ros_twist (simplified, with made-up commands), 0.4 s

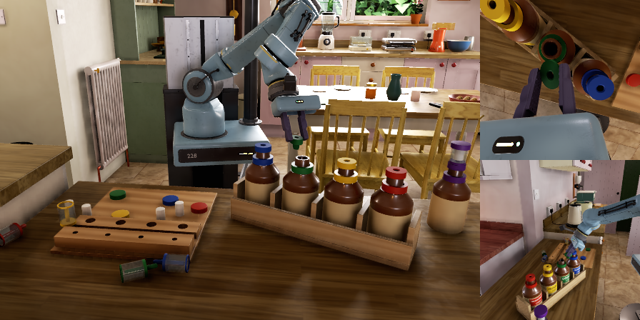R 623 164 207, 56 8 -82, 15 -99 1, 25. Base. Camera 1453 -63 464, -93 13 -35, 13 99 1

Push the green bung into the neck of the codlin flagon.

twist: {linear: {x: 0.057, y: 0.002, z: -0.009}, angular: {x: 0.00, y: 0.00, z: 0.00}}
gripper: {position: 0.019}
cmd_vel: {linear: {x: 0.000, y: 0.000}, angular: {z: 0.000}}
